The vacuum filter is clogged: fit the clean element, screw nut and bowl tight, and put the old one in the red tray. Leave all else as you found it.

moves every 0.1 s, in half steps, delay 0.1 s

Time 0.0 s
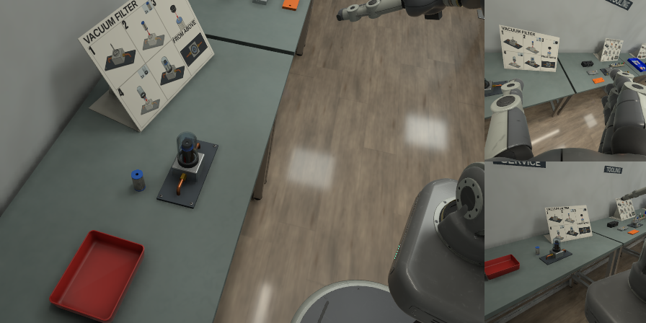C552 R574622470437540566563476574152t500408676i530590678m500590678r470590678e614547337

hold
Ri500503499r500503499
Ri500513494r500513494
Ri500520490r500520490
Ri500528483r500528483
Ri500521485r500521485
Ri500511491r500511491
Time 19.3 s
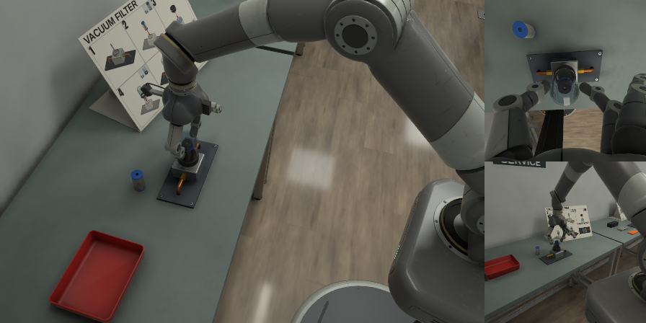C552 R473703426500600499546501589054t500460676i530622660m500537678r470624657e544583381

R502500501501608498500
R500500500502608501500
R499500497502606501500
R501500498500606500500
R500500500500604500500e483510472
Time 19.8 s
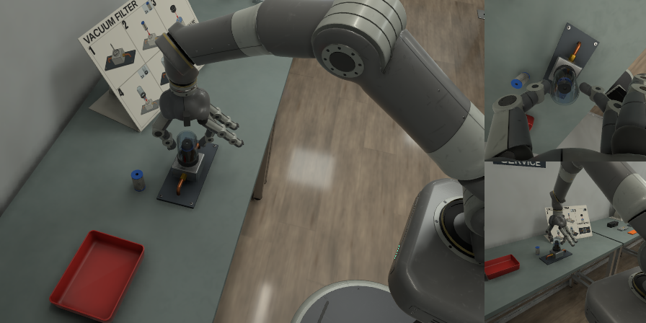C552 R473703425500600500600500505054t500460676i530622660m500537678r470624657e540584372

R498500499500574500500
R500500500501530498500
R500500500
hold
Rt500501500i500503497m500499500
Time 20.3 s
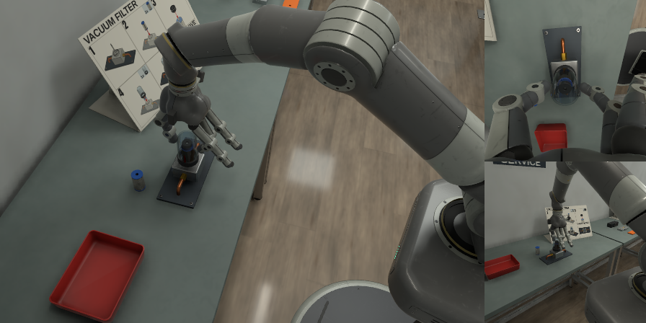C552 R473703425500600500593500462054t500460676i530622660m500537678r470624657e537586367

Rt500505500m500495500
hold
Rt500505500m500495500
Rt500501500
Rt500514496i500501499m500478493r500496503
Rt500526491i500498502m500461484r500493506
Rt500533487i500494505m500452477r500492506
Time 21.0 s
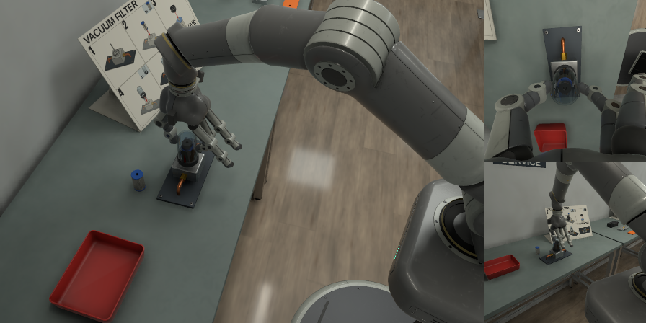C552 R473703425500600500593500463045t500464675i530620661m500532678r470622659e537586367

R500498500500498500500t500532488i500493506r500492506
R502498501500468500500t500533488i500492506m500452477r500492506
R502498501499428502500i500494504r500492505
R501498503499404502500i500495503r500492505
R501496503500398500500i500495503r500492505
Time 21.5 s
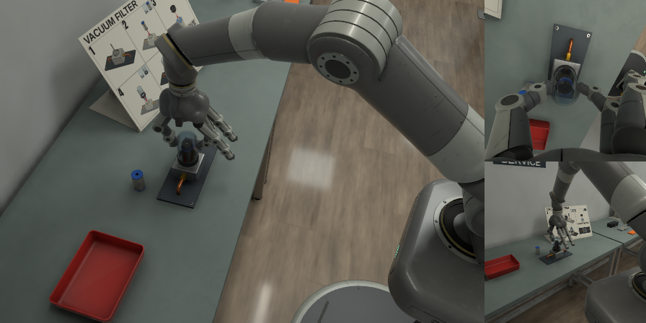C552 R473703425500600500600500498043t500465675i530610669m500532677r470609668e538585370

R501496503500398500500i500494504r500492505
R501498503499398502500i500494504r500492505
R501496503499398502500r500493504
R499496502500398500500i500499500
R499498502500400500500
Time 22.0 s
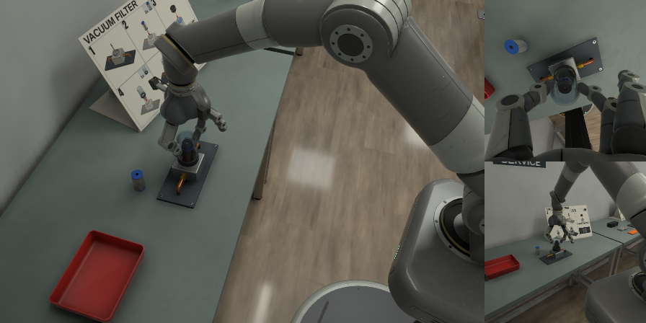C552 R473703426500600500557500582043t500465675i530603673m500532677r470598675e543583378

R499498502499400502500i500500499r500499500e522496535
R499498502499398502500i500497501
R498496503500398500500i500495502r500499500
R499496502500398500500i500494503r500498501
R499498502500400500500
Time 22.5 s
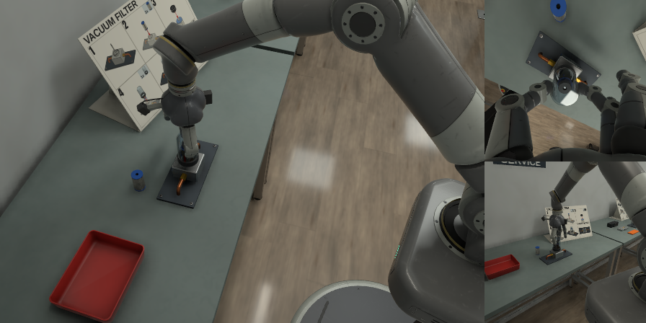C552 R473703426500600501464500593043t500465675i530599674m500531677r470596676e547583386

R497498501498430499500
R497498501498472499500
hold
R499498502
R499498502499500502500
